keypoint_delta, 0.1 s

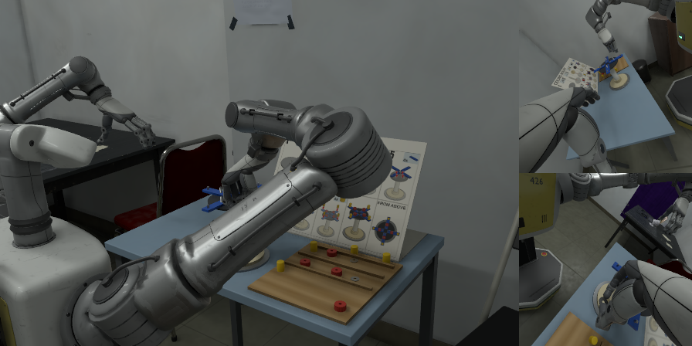R -50 445 1059, 13 99 -10, -83 16 54, 3, tips 18 38 122, 19 66 124, 7 48 72, -11 45 65. L -412 376 1430, 0 100 0, -93 0 38, 104, tips 6 35 118, 25 -136 118, 7 -137 118, -12 -138 114. Base. Camera 611, -1 31 95, 100 5 0

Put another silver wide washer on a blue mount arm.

R463469550513493482523495479t500504499i501496498m500500501r500500500 L500500500t500500500m500500500r500500500 B500500500
